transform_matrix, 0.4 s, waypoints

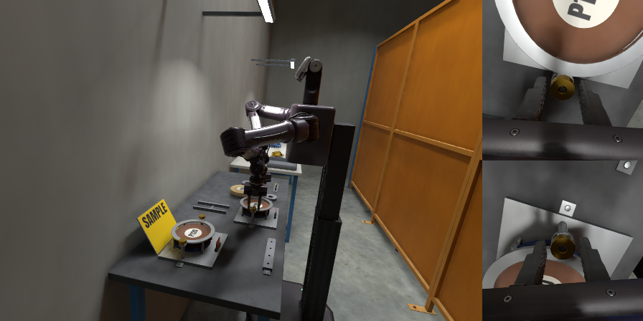R 263 -78 98, 0 -1 -100, -92 -39 0, 37. L 263 121 97, 0 0 -100, -99 -15 0, 37. Base. Camera 134 1224 624, 18 -95 -25, -98 -20 7
right matrix: 0.388 -0.922 -0.003 0.263 -0.922 -0.388 -0.006 -0.078 0.004 0.005 -1.000 0.098; gripper: 0.037
left matrix: 0.152 -0.988 0.003 0.263 -0.988 -0.152 -0.001 0.121 0.001 -0.002 -1.000 0.097; gripper: 0.037
base: 0.000 0.000 0.000

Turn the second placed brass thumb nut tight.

right matrix: 0.953 -0.303 0.003 0.263 -0.303 -0.953 -0.005 -0.078 0.005 0.004 -1.000 0.098
left matrix: 0.855 -0.519 0.000 0.263 -0.519 -0.855 0.001 0.122 0.000 -0.001 -1.000 0.098
